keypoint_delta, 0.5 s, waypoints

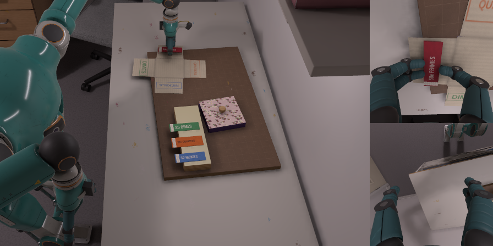R -204 841 465, 0 100 0, 10 0 100, 126, tips 0 -75 146, 12 74 147, -12 74 147. L -19 1077 1355, 1 100 0, 0 0 -100, 25, tips 0 22 130, 12 -20 131, -12 -19 130. Base. Camera 1106, 3 75 66, 100 -4 0

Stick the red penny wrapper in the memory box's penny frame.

R500500500 L500511501501500514501499485t500497499i500502499m500503499 B500500500
